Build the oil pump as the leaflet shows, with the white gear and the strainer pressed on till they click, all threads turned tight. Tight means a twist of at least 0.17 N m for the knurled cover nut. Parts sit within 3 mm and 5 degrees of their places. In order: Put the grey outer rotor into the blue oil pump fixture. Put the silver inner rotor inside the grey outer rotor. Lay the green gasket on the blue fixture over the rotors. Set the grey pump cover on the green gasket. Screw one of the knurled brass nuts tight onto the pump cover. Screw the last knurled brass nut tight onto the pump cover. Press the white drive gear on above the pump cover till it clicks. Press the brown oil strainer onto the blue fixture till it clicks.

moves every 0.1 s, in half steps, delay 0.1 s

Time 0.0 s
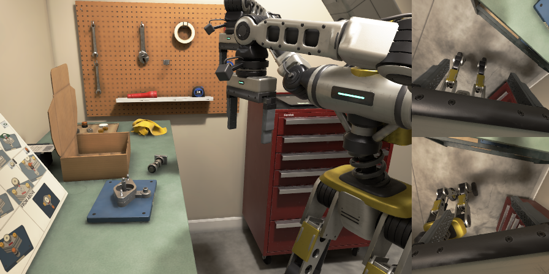C518 R525535503500600500448500585110e560496564 L527556420500600500448500585110e580508372

hold
B501500502
B504500508
B508500516
B512500525
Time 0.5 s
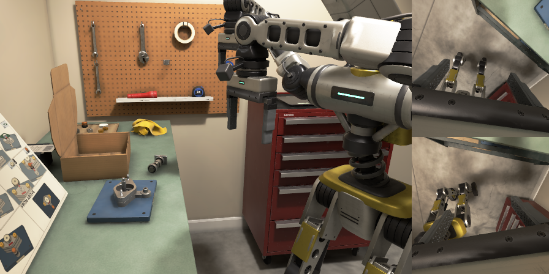C518 R523535501500600500447500585110e558496563 L527556418500600500446500584110e580508371

B515501533
R499500497 B519501540
L501500498 B522501547
B525501554
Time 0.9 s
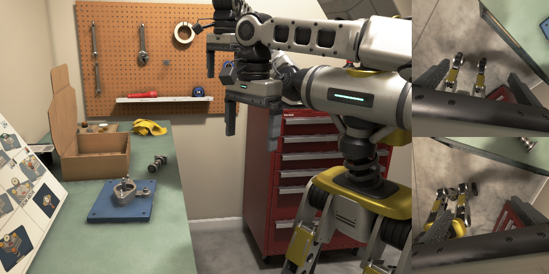C518 R514535487500600500438500579110e544496553 L526556405500600500438500578110e584508364

L499500497 B528501560
B531502566
B534502571
R499500497 B536503575
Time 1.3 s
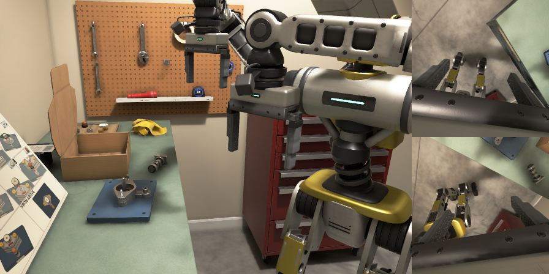C518 R502535460500600500425500566110e520496532 L529556382500600500425500566110e592508353

B537503578
B538503581
L503500499 B539503583
B539503584
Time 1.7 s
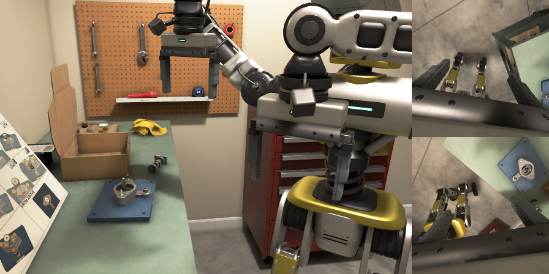C518 R493535423500600500411500546110e495496498 L538556353500600500411500546110e606508340

B539503585
B539503584
B539503583
B538503580
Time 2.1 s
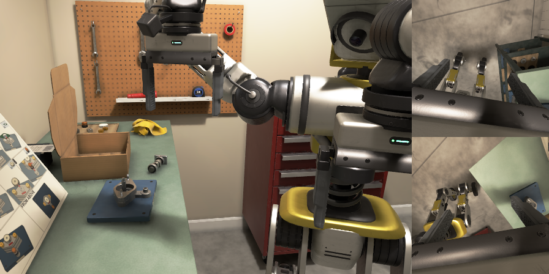C518 R494535383500600500403500523110e477496456 L555556326500600500403500523110e624508331

B537503578
B535502574
B532502570
L499500502 B530502564
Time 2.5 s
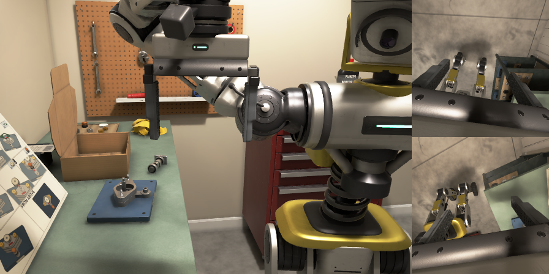C518 R504535347500600500400500500110e470496414 L576556306500600500400500500110e643508326

L499500502 B527502558
B525501552
R499500502 B521500546
B518500538
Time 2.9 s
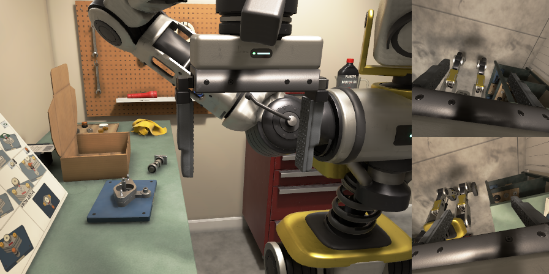C518 R516535323500600500401500483110e472496382 L594556294500600500401500483110e657508326

B514501530
B511501522
R499500502 L499500502 B507500515
L497500501
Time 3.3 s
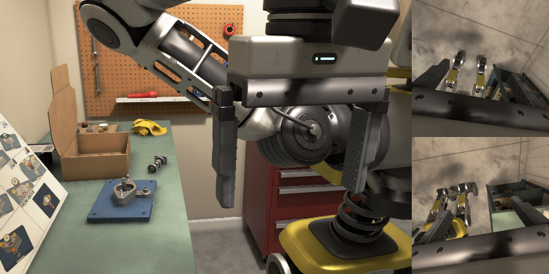C518 R524535312500600500403500475110e475496364 L603556290500600500403500475110e665508326

hold
hold
hold
hold
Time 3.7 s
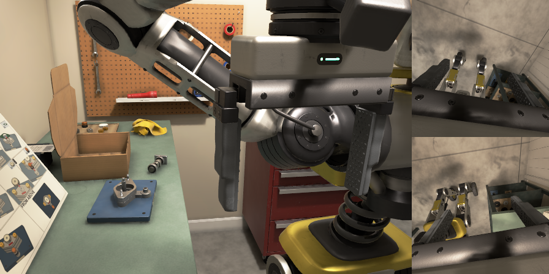C518 R523535311500600500403500475110e475496363 L604556290500600500403500475110e665508326

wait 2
B499500500
B495500500
B488500499
B481500499
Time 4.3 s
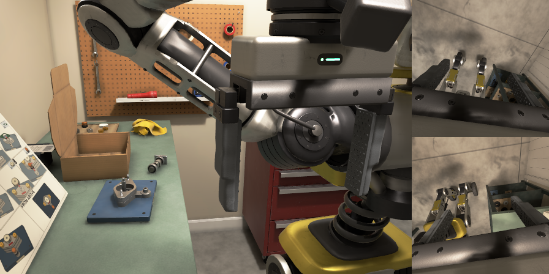C518 R523536312500600500403500475110e475496363 L603556290500600500403500475110e665508327

B475500499
B469500499
B463500498
B457500498
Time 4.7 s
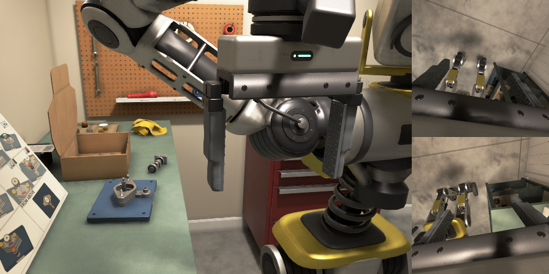C518 R521536322500600500403500475110e473496373 L601556300500600500403500475110e662508336

B452500498
B447500497
B442500497
B438500497
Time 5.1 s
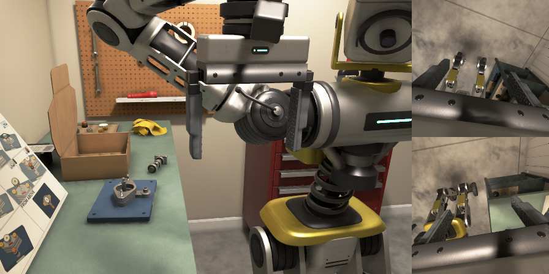C518 R515536342500600500403500476110e467496394 L595556319500600500403500476110e657508355

B435500497
B432501497
B430501497
B428500497
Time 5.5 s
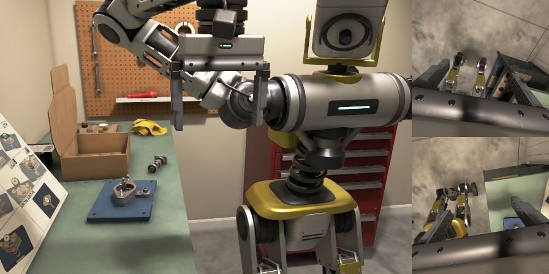C518 R508536369500600500403500477110e461496422 L587556346500600500403500476110e650508381

B427500496
B426500496
B425500496
B425500497
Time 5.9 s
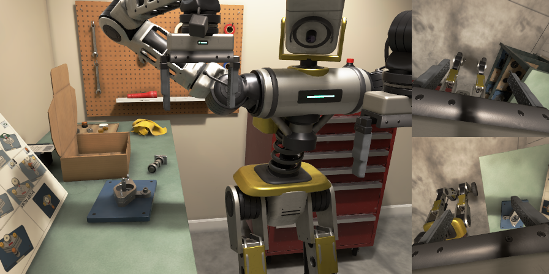C518 R500536400500600500403500478110e453496453 L579556376500600500403500477110e642508411

B427500497
B429501497
B431501496
B434500496
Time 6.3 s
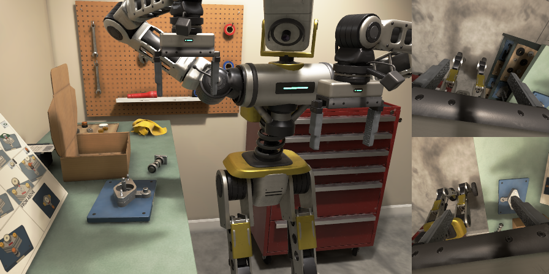C518 R492535432500600500402500479110e446496485 L571556407500600500402500478110e634508441

B437500497
B441500498
B445500498
B450500497
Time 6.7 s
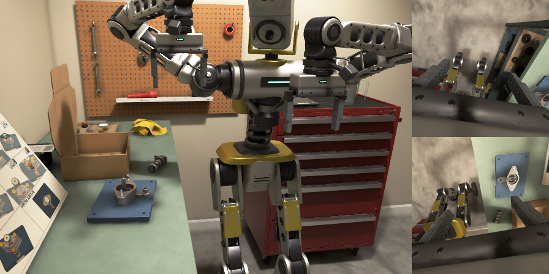C518 R486535459500600500402500480110e440496513 L565556434500600500402500479110e628508467

B455500497
B461500498
B466500499
B472500499
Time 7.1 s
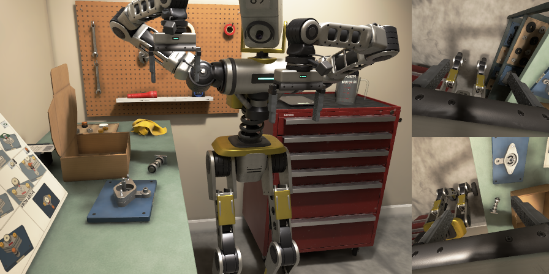C518 R481535479500600500402500480110e436496533 L560556453500600500402500480110e624508486

B479500499
B486500499
B492500500
B497500497
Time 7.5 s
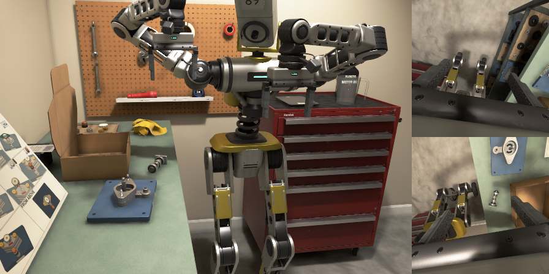C518 R479535489500600500402500481110e434496542 L558556462500600500402500480110e622508495

B500500488
B501500475
B500500461
R498500503 L497500501 B499500448
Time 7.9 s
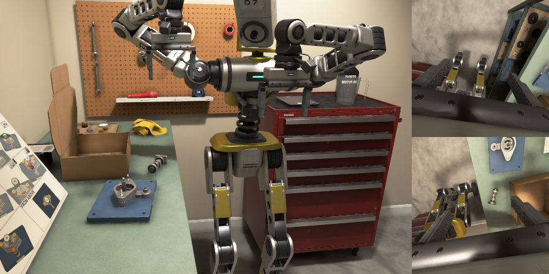C518 R477535491500600500401500484110e433496547 L554556462500600500401500484110e619508493

R498500503 B499500438
L497500501 B500500431
B500500427
B500500424
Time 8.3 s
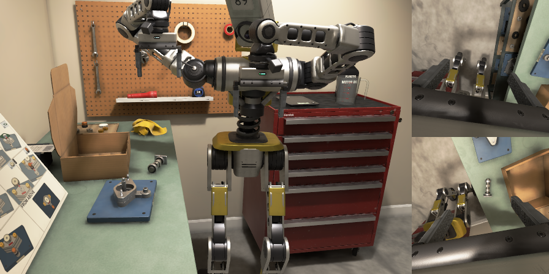C518 R465535505500600500400500501110e432497568 L536556463500600500400500501110e605508482

B500500425
B500500429
B500500436
B500500445
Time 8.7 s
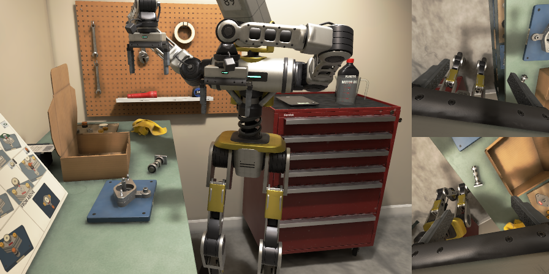C518 R454536525500600500403500523110e436497593 L514556468500600500403500523110e586508471

B500500456
B500500469
R501500498 L503500499 B500500484
hold
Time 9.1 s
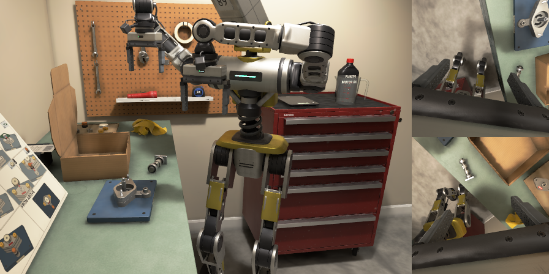C518 R450536538500600500407500536110e441497608 L502556473500600500407500536110e573508467

hold
hold
R498500499 L500500500
hold
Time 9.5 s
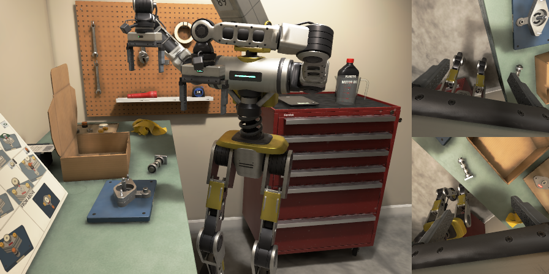C518 R450535538500600500407500537110e441496608 L501556473500600500407500537110e573508466

hold
hold
R485510511500508500500 L516500494
R466522525499516502496 L536500486
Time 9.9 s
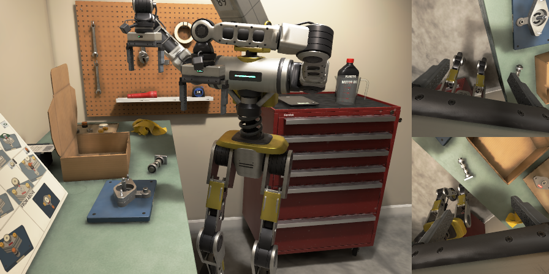C518 R449536538500600500407500538110e441496608 L502556473500600500407500537110e573508466

R444534539499526504500e495548540 L558500479
R433540549499532504495e506548548 L572500472
R428544552498536506500e522540553 L583500467
R424546555498538506497e533526551 L586500467
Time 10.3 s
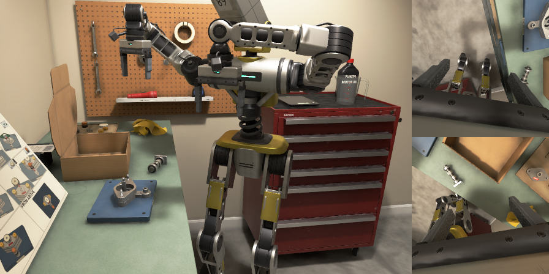C518 R437543547498600499417499555103e441505616 L515556468500600500407500537110e584509463

R423546556498538506500e537516545 L581500470
R422546558500538507497e537508538 L571500474
R420546557500538507500e533504530 L553500478
R420546557498538506497e527502521 L537498484
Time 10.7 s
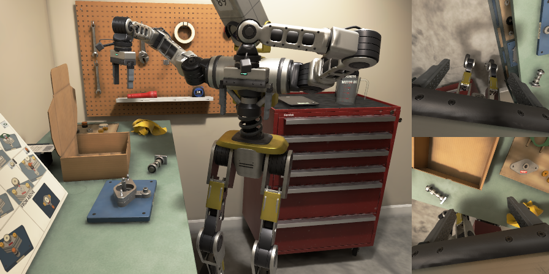C518 R421553559494600499435497576097e448510626 L531556462500600500407500537110e601511462

R420546557498536506500 L519500494
R422546558500536507497
R422546558500538507500
R422546558498538506497 L498500499
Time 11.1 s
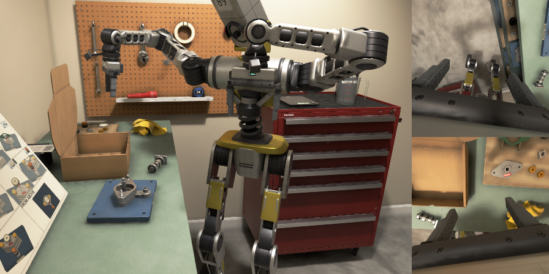C518 R405563571490600500458496590091e452511629 L534556461500600500407500537110e606512462

R420546557498538506500
R421546555498538506497
R422546558501538506500
R422544558501538506497
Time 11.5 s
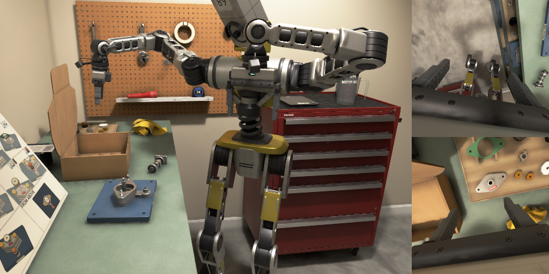C518 R389573583487599502485496599085e451512629 L534556460500600500407500537110e606512462

R423544556498538506500
R423546556498538506497
R422546558498536506500
R421546555500536507497
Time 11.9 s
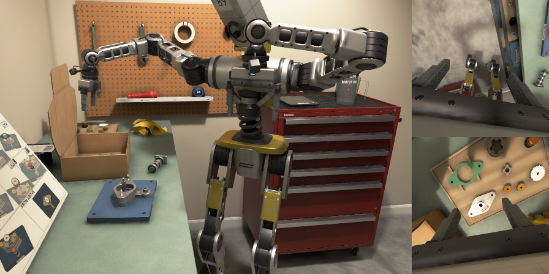C518 R373583595485599505512496599079e445516626 L534556460500600500407500537110e606512462

R421544555500538507500
R423544556498538506497
R426546556498538506500
R430548549498534506500
